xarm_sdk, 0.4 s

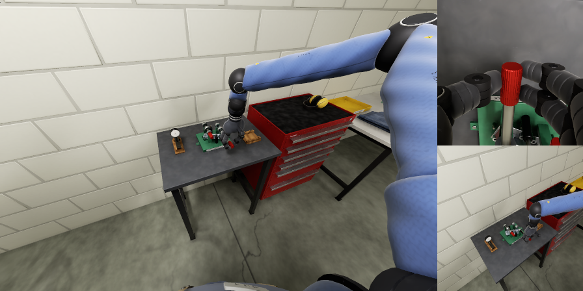R 749 -137 1002, 11 3 -99, -29 96 0, 15, tips 0 -18 176, 15 19 178, -15 19 178. Camera 141 -13 1540, 74 -6 -66, -9 -100 0
arm.set_servo_cartesian([749.0, -137.0, 1002.5, -179.8, 6.3, -163.2])
arm.set_gripper_position(84)
arm.move_thumb(0.0, -18.5, 176.1)
arm.move_index(15.2, 18.8, 177.6)
arm.move_middle(-15.2, 19.2, 178.4)

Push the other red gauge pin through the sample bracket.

arm.set_servo_cartesian([794.5, -123.4, 1002.7, -179.8, 6.5, -163.2])
arm.set_gripper_position(0)
arm.move_thumb(0.0, 4.5, 166.1)
arm.move_index(15.2, -0.2, 169.6)
arm.move_middle(-15.2, -1.7, 170.1)
